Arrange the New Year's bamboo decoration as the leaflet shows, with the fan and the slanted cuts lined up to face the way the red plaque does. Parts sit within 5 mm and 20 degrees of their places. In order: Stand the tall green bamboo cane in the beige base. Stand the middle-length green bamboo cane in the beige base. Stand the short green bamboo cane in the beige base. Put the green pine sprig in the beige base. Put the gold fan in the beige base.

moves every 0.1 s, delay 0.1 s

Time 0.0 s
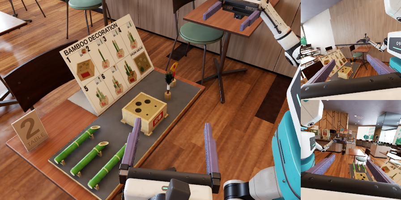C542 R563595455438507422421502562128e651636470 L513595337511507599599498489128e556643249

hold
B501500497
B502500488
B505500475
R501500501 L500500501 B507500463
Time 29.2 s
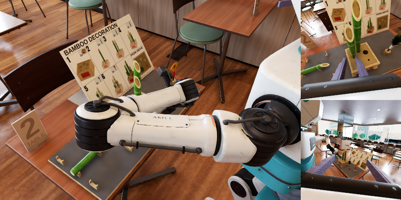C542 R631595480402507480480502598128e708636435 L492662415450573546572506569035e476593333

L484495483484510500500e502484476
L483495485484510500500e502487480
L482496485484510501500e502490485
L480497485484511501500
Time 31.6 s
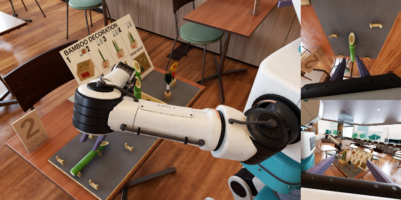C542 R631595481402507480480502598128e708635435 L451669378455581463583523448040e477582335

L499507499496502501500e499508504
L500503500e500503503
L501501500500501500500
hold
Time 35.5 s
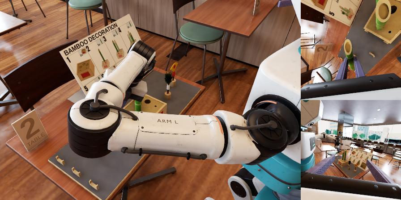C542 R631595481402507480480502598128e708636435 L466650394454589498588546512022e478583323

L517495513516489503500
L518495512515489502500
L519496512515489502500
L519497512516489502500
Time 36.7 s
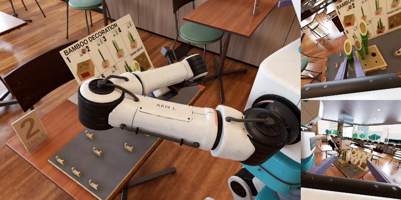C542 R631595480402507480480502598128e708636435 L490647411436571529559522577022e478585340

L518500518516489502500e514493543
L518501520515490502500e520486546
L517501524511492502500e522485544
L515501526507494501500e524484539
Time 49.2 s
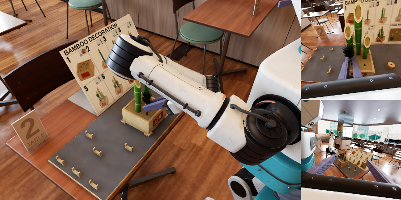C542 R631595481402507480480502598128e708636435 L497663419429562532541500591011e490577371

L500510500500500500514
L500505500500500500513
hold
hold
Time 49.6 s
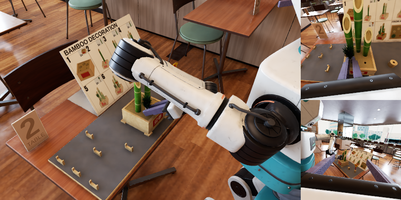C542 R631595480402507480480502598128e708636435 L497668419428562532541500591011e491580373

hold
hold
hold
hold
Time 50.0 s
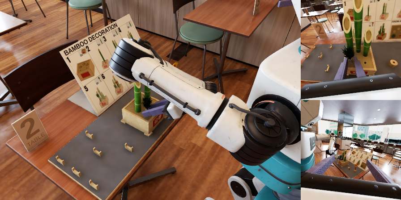C542 R631595481402507480480502598128e708636435 L497668419428562532541500591024e491580373

hold
hold
L509498496
L519497493
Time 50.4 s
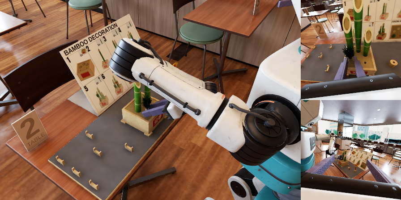C542 R631595481402507480480502598128e708636435 L497667419428562532541500591024e491580373

L529495500
L534494511500501500506
L536494524500504500500e526502528
L536495533500506500500e526500526
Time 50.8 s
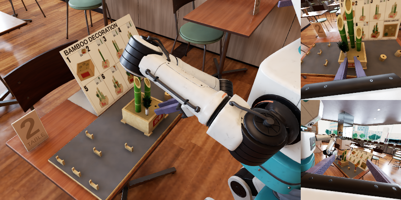C542 R631595481402507480480502598128e708636435 L511665421429562534543500590024e496582380

L534496539500506500500e525501523
L532497541500507500500e525501520
L530497543500508500500e523500517
L528498545501508500500e521503515
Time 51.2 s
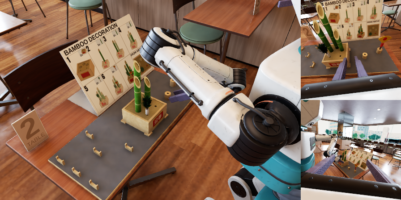C542 R631595481402507480480502598128e708636435 L525664438432562540551501586030e508583391

L526501546501508499500e522504514
L523503547501509499500
L518504547500509500500
L513506547500508500500
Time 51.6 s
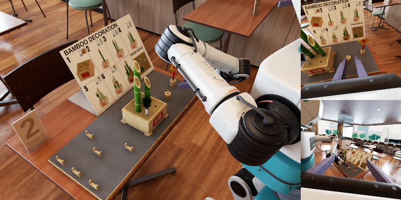C542 R631595481402507480480502598128e708636435 L535664458438562548561500579030e518584398

L505509542501508500500
L497511534501507500500
L493510523501505499500
L491509514
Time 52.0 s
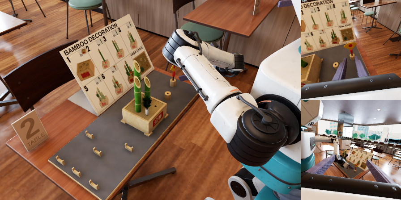C542 R631595481402507480480502598128e708636435 L537668475442562553568500573030e523589401

L492506507501502500500
L496503504
hold
L499501501
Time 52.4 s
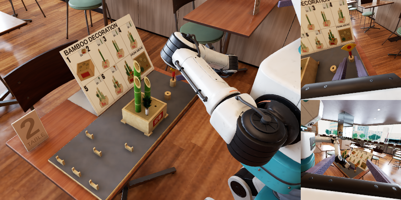C542 R631595480402507480480502598128e708636435 L534670478444561555570499572030e522591400

hold
hold
hold
L494502505
L489505511499500500500
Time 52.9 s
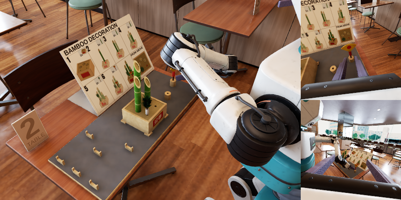C542 R631595481402507480480502598128e708636435 L534670478444561555570499572030e521591400

L487505513
L488503513e502500501
L489502511e500500500
L492500508
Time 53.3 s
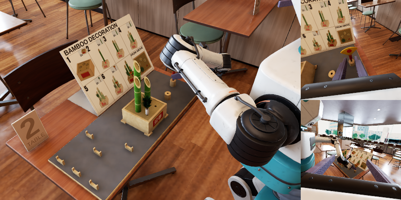C542 R631595480402507480480502598128e708636435 L529672483444562555570500572030e521592400

L495500504
hold
hold
L500500500500500500470
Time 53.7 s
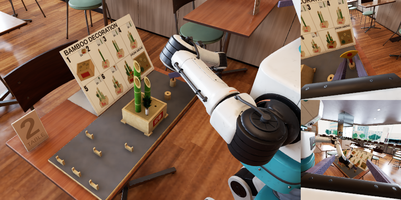C542 R631595481402507480480502598128e708635435 L527672485444562555570500572030e521593400

hold
hold
hold
hold
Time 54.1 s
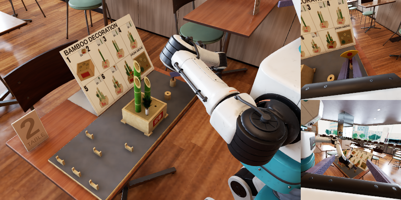C542 R631595481402507480480502598128e708635435 L527672486444562555570500572011e521593400

hold
hold
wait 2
L501491500
L501481500
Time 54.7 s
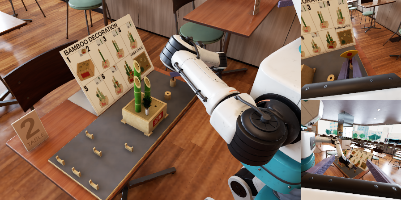C542 R631595481402507480480502598128e708635435 L527672486444562555570500572011e521593400

L500474500
L500472498
L505470489
L509471478500499500500
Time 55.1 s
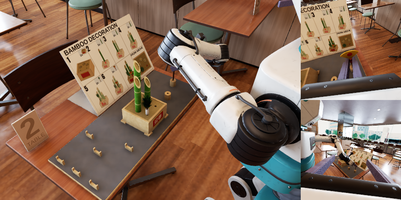C542 R631595481402507480480502598128e708635435 L527662485444562555570500572011e519587399

L505476464e489475488
L497481453500498500500
L487487448
L480491449499498501500
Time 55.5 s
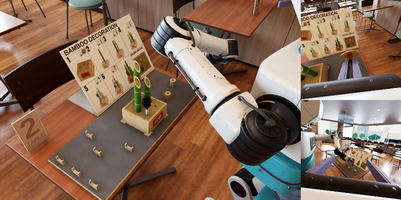C542 R631595481402507480480502598128e708636435 L529652471444562555569499572011e513576393

L475496450499498501500e474486474
L473499452499498500500
L474501457
L476503464499498500500
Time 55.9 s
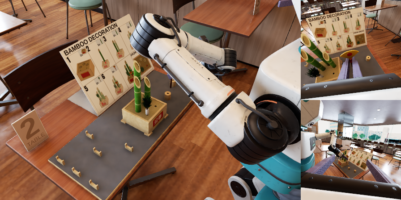C542 R631595481402507480480502598128e708636435 L520649449443562554568500573011e501570381

L482504474e486498481
L487504482e493498488
L492502490
L496501495
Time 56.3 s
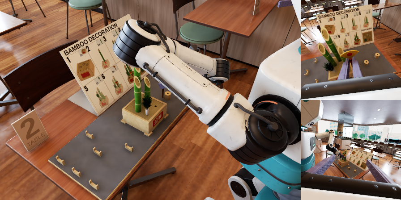C542 R631595481402507480480502598128e708636435 L512650437442562553567500574011e494569372

L498501497500499500500
hold
hold
hold
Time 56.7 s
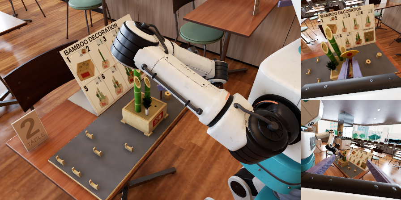C542 R631595480402507480480502598128e708636435 L511650435441562552567500575011e493569371

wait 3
L494501496
L488502492
L487504491500501499500
L490506492
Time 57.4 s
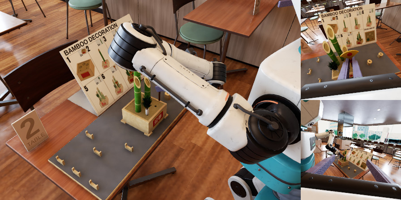C542 R631595481402507480480502598128e708636435 L508651433441562552567500575011e491569368

L494508495
L497509498
L499508500
L500507500
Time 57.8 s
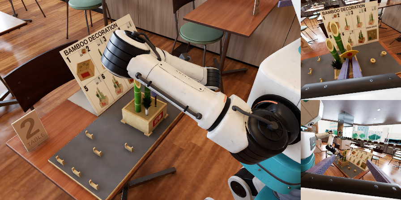C542 R631595481402507480480502598128e708636435 L505654431442563553567500574011e489572365

L500507500
L500506500e502501504
L500504500
hold
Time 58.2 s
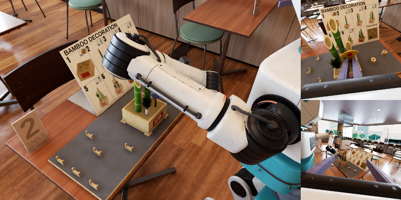C542 R631595480402507480480502598128e708636435 L505657431442563552567500574011e489573366

hold
L500509500
L500517500
L500521500
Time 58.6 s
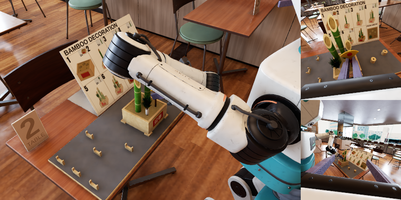C542 R631595480402507480480502598128e708636435 L505659431442563552567500574011e489574367

L500519500
L500514500
L500509500499500500515e501504504
L500505501499500500513e503500504
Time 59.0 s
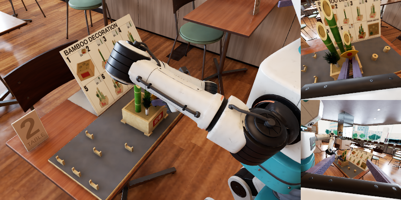C542 R631595481402507480480502598128e708636435 L506667431442563552567500574011e489580370

hold
hold
hold
hold
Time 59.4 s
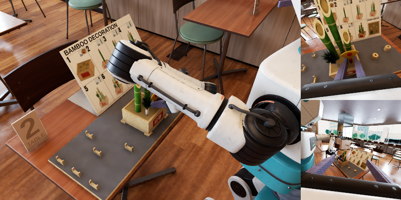C542 R631595481402507480480502598128e708636435 L506668431442563552567500574024e490580371

hold
hold
L508498492500499500500
L517494484500497500500
L523486481501491500500
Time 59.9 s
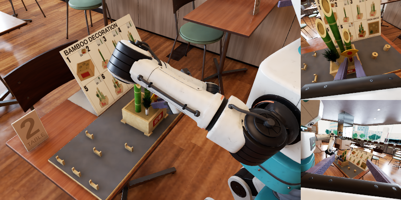C542 R631595481402507480480502598128e708636435 L508667429442563551566500575024e490581371

L524478480500486500536e518500524
L524473482500486500500e520495523
L521471486500489500500e523486519
L516476490500492500500e521478514
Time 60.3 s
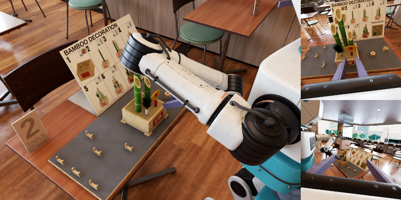C542 R631595481402507480480502598128e708636435 L518657421434563541552499585043e496581380

L511482493500495501500e517475509
L506489496e513483505
L503495498499499500500e508488501
Le504492500
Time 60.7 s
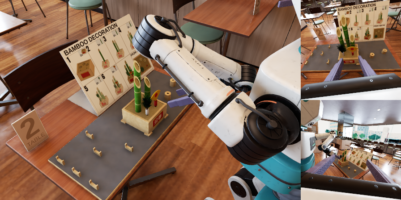C542 R631595481402507480480502598128e708636435 L523650418431563537547500588060e504572384

hold
hold
hold
hold
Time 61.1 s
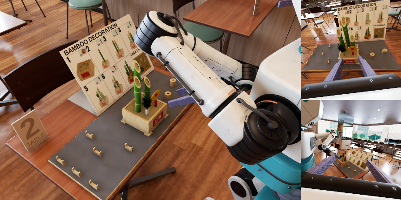C542 R631595481402507480480502598128e708636435 L523650418431563536547500588060e505570384

hold
hold
hold
hold
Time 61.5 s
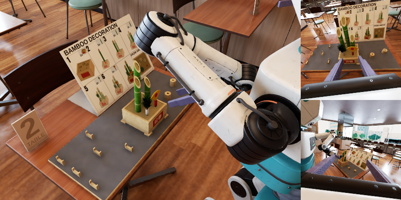C542 R631595480402507480480502598128e708636435 L523650418431563536547500588060e505570384

hold
hold
hold
hold
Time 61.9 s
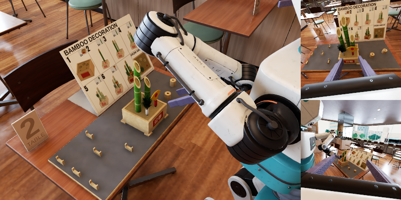C542 R631595480402507480480502598128e708636435 L523650418431563536547500588060e505570384

done
